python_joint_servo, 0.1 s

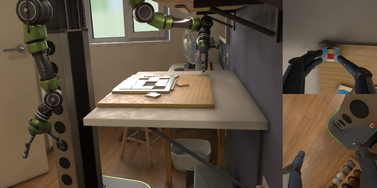R joints -8 -30 41 -25 -49 -19, -105 -266 669, -8 10 -99, 67 74 3, 126, tips 0 -75 146, 12 74 147, -12 74 147. L joints 29 12 70 36 -99 66, 480 374 916, 0 1 -100, 9 -100 -1, 36, tips 0 27 146, 12 -26 147, -12 -26 147. Torso joints 837. Base. Camera 669 -1126 1166, -34 91 -25, 94 33 -5
right.servo_j([-0.135, -0.516, 0.716, -0.444, -0.857, -0.338])
right.gripper.move(0.126)
right.move_thumb(0.000, -0.075, 0.146)
right.move_index(0.012, 0.074, 0.147)
right.move_middle(-0.012, 0.074, 0.147)
left.servo_j([0.512, 0.215, 1.228, 0.627, -1.732, 1.157])
left.gripper.move(0.036)
left.move_thumb(0.000, 0.027, 0.146)
left.move_index(0.012, -0.026, 0.147)
left.move_middle(-0.012, -0.026, 0.147)
torso.move(0.837)
base.move(0.000, 0.000, 0.000)

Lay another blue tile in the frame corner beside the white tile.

left.servo_j([0.511, 0.213, 1.215, 0.626, -1.717, 1.152])
left.gripper.move(0.040)
left.move_thumb(0.000, 0.029, 0.146)
left.move_index(0.012, -0.028, 0.147)
left.move_middle(-0.012, -0.028, 0.147)
